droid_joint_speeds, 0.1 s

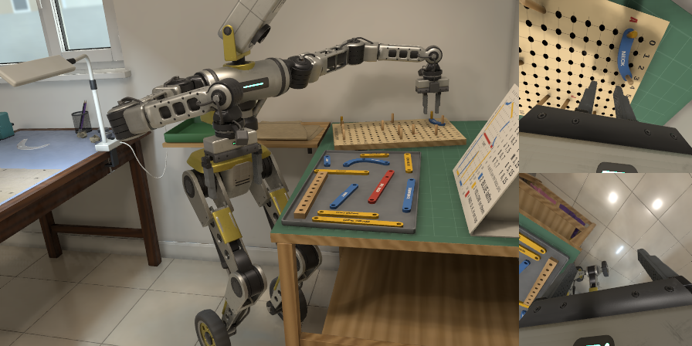R joints 90 53 -76 87 89 -104 33, 489 -310 162, 0 0 -100, 0 -100 0, 110. L joints 61 102 -73 60 -80 84 99, 214 724 90, -1 1 -100, 64 77 0, 31. Torso joints 306. Base. Camera 1394 -813 564, -80 50 -34, 56 83 -9

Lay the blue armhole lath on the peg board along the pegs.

[0.00, -0.01, 0.00, -0.01, 0.00, 0.00, -0.01, 0.00, -0.06, 0.22, 0.07, 1.10, -0.05, -0.11, -0.24, 0.72, -0.001, 0.000, 0.000, 0.00]
